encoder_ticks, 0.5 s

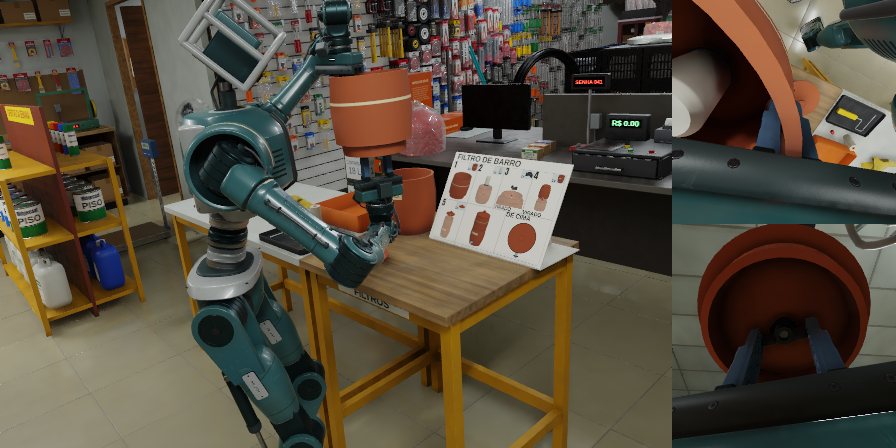R joints 50 20 -86 96 51 95 35, 362 -29 403, -1 1 100, -93 -38 0, 45. L joints 132 19 -82 98 -44 105 -42, 294 29 507, -5 3 -100, -77 63 5, 8. Torso joints 455. Base. Camera 288 -1309 643, -3 95 -31, 99 -1 -11
2614,2276,1070,3140,2626,3133,2451,45,3545,2264,1117,3158,1545,3246,1576,8,455,0,0,2048

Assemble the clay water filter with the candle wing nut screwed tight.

2612,2275,1072,3146,2631,3132,2447,66,3557,2277,1129,3168,1537,3236,1579,0,456,0,0,2048
